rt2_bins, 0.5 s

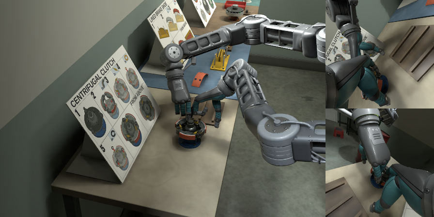R 498 -296 59, -12 2 -99, -8 100 3, 54, tips 15 1 124, 15 96 125, 6 44 71, -10 40 63. L 439 -252 62, 14 27 -95, -89 46 0, 56, tips 15 2 124, 15 -96 125, 6 -43 74, -10 -40 66. Base. Camera 656 793 802, -6 -84 -55, -100 7 1

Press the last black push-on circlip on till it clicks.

0 128 128 128 128 128 128 142 128 135 129 128 124 129 128 127 127 128 128 127 128 128 128 128 128 128 113 128 128 128 128 128 128 128 128 128 128 128 128 128 128 128
